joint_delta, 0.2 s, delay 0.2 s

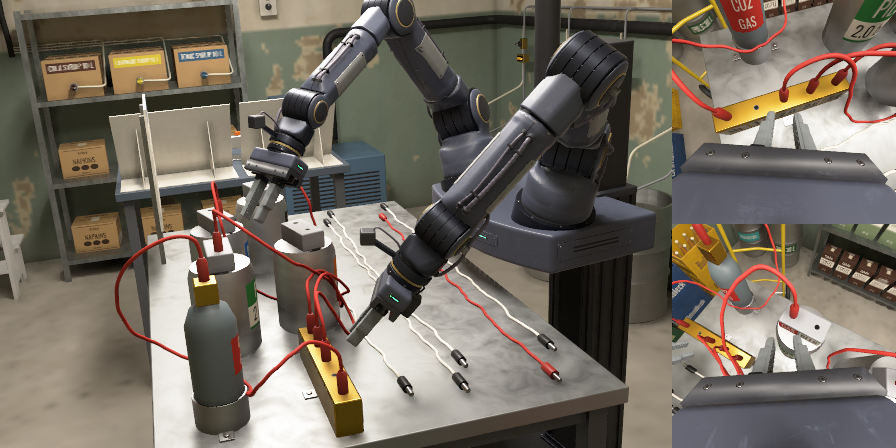R joints -36 52 -17 76 -15 21 8, 659 53 1059, 60 24 -76, 43 -90 6, 25. L joints 42 45 24 98 3 10 -70, 577 309 908, 57 -30 -77, -52 -85 -4, 25. Torso joints 580. Base. Camera 989 1309 1447, -34 -89 -31, -92 38 -7

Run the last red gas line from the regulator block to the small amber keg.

R464402506594462634432500 L367395347525435594548500 B500500500
